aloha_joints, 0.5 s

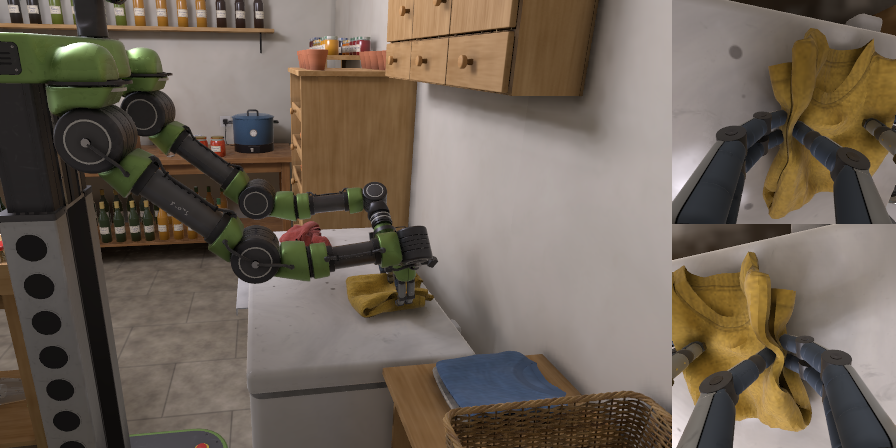R joints 1 43 54 55 -91 90, 732 -103 898, 10 26 -96, 4 -97 -26, 1, tips 0 -14 146, 12 3 147, -12 5 147. L joints -6 44 53 54 -86 94, 732 31 898, 10 -26 -96, -3 -97 26, 3, tips 0 15 146, 12 -4 148, -12 -6 147. Torso joints 597. Base. Camera 392 -1189 1484, 14 94 -32, 99 -15 1
[-0.101, 0.762, 0.926, 0.946, -1.493, 1.636, 0.03, 0.000, 0.015, 0.146, 0.012, -0.004, 0.148, -0.012, -0.006, 0.147, 0.012, 0.751, 0.947, 0.961, -1.596, 1.570, 0.01, 0.000, -0.014, 0.146, 0.012, 0.003, 0.147, -0.012, 0.005, 0.147, 0.597, 0.000, 0.000, 0.000]

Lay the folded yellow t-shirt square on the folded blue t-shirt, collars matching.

[-0.104, 0.765, 0.976, 0.935, -1.524, 1.682, 0.00, 0.000, -0.016, 0.129, 0.012, 0.021, 0.133, -0.012, 0.018, 0.134, 0.010, 0.753, 0.999, 0.954, -1.628, 1.616, 0.00, 0.000, 0.017, 0.128, 0.012, -0.021, 0.133, -0.012, -0.018, 0.134, 0.597, 0.000, 0.000, 0.000]
